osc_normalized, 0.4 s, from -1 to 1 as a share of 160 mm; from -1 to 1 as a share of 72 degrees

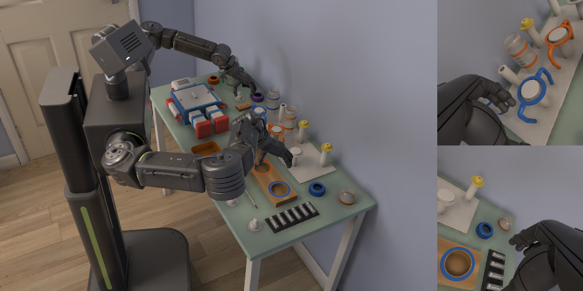R 519 -85 202, 0 0 -100, 100 0 0, 80, tips 13 -7 104, 18 86 105, 3 86 106, -11 86 102, -23 85 87. L 495 395 135, 0 0 -100, -99 16 0, 50, tips 13 -8 105, 20 -70 106, 5 -71 105, -9 -34 55, -18 -33 49. Base. Camera 241 -1026 1147, 8 74 -67, 99 -10 0

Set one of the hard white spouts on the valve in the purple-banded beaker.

[0.000, 0.000, 0.000, 0.000, 0.000, 0.000, -0.98, 0.000, 0.000, 0.000, 0.000, 0.000, 0.000, 0.000, 0.000, 0.000, 0.000, 0.000, 0.000, 0.000, 0.000, 0.000, 0.032, 0.557, -0.201, 0.001, -0.003, 0.065, -0.25, 0.000, 0.000, 0.000, 0.000, 0.000, 0.000, 0.000, 0.000, 0.000, 0.000, 0.000, 0.000, 0.000, 0.000, 0.000, 0.000, 0.000, 0.000]
